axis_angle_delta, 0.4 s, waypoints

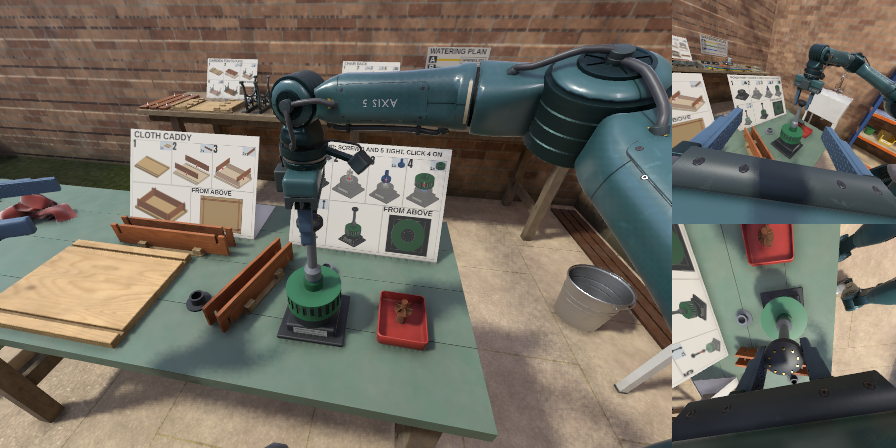R 509 -44 1048, 0 0 -100, -97 25 0, 44. L 504 316 1142, 28 -96 -7, -96 -29 2, 110. Base. Camera 115 -16 1340, 80 -15 -59, -19 -98 0

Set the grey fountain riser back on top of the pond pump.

right position: 0.0 0.0 -0.1; rotation: -0.01 -0.07 -1.00 0.5; gripper: 5.4
left position: 0.0 0.0 0.0
